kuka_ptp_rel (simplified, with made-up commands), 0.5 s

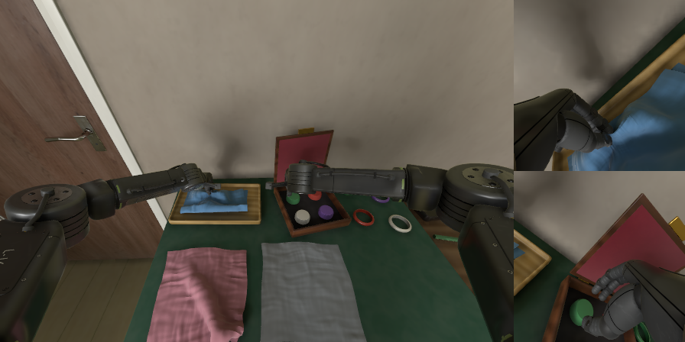R joints 87 33 -105 100 37 -67 90, 600 -109 122, 14 -2 -99, 99 -10 14, 30, tips 13 18 104, 20 61 105, 5 61 105, -8 34 55, -18 33 49. L joints 78 32 -105 71 48 -41 64, 669 185 38, 5 0 -100, -100 1 -5, 0, tips 13 -32 106, 21 -41 105, 7 -41 106, -8 -36 47, -18 -35 43. Torso joints 709. Base. Head 0 41. Camera 139 0 607, 75 0 -66, 0 -100 0

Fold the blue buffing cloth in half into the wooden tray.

R: GRIP(30.5)
L: PTP_REL {A1 -1.28, A2 -0.85, A3 0.11, A4 -2.05, A5 -0.41, A6 1.25, A7 -0.23}
